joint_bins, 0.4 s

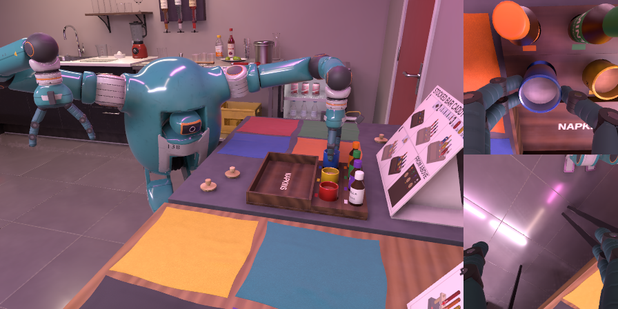R joints 127 119 -74 128 118 -103 -50, 329 -380 192, 0 0 -100, 0 100 0, 126, tips 0 -75 146, 12 74 147, -12 74 147. L joints 97 92 -64 99 -81 91 -11, 506 387 79, 0 0 -100, 73 -68 0, 42, tips 0 30 145, 12 -29 146, -12 -29 147. Torso joints 376. Base. Camera 1298 -259 485, -86 33 -38, 37 93 -2

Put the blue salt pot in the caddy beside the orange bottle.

128 128 128 128 128 128 128 255 128 128 128 128 128 128 128 128 128 126 128 127 128 127 126 128 55 128 128 128 128 128 128 128 128 128 128 128 128 128
